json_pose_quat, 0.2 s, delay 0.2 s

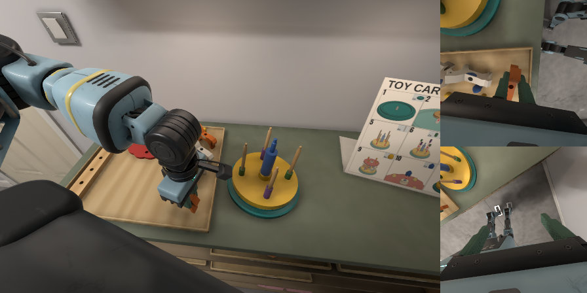R 300 -246 364, 0 0 -100, 0 -100 0, 110. L 344 183 84, 0 0 -100, -100 1 0, 20. Base. Head 23 46. Camera 176 31 490, 64 27 -72, 39 -92 0
{"right": {"position": [0.300, -0.246, 0.364], "rotation": [0.000, -1.000, 0.000, 0.000], "gripper": 0.110}, "left": {"position": [0.344, 0.183, 0.084], "rotation": [0.001, -0.705, 0.709, 0.000], "gripper": 0.020}, "base": [0.000, 0.000, 0.000], "head": [0.400, 0.801]}

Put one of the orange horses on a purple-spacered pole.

{"left": {"position": [0.354, 0.165, 0.169], "rotation": [0.003, -0.715, 0.699, 0.000], "gripper": 0.009}}
